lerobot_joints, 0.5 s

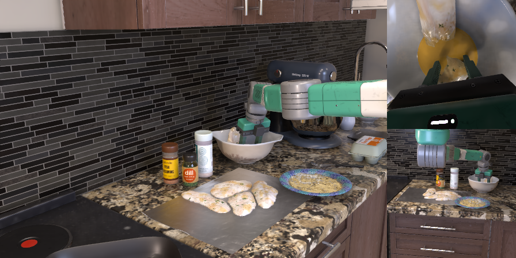R joints -4 83 93 50 -79 -70 154, 671 -258 43, 24 -10 -97, -38 -92 0, 55. Torso joints 267. Base. Camera -110 920 502, 64 -72 -26, -75 -66 -2
{"j1.pos": -3.7, "j2.pos": 82.7, "j3.pos": 92.6, "j4.pos": 49.7, "j5.pos": -79.3, "j6.pos": -69.7, "j7.pos": 154.4, "grip.pos": 50, "t1.pos": 266.6, "forward.pos": 0.0, "left.pos": 0.0, "turn_left.pos": 0.0}

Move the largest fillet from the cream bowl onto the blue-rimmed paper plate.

{"j1.pos": -3.5, "j2.pos": 83.2, "j3.pos": 92.0, "j4.pos": 48.7, "j5.pos": -79.6, "j6.pos": -70.3, "j7.pos": 155.4, "grip.pos": 76, "t1.pos": 266.6, "forward.pos": 0.0, "left.pos": 0.2, "turn_left.pos": 0.0}
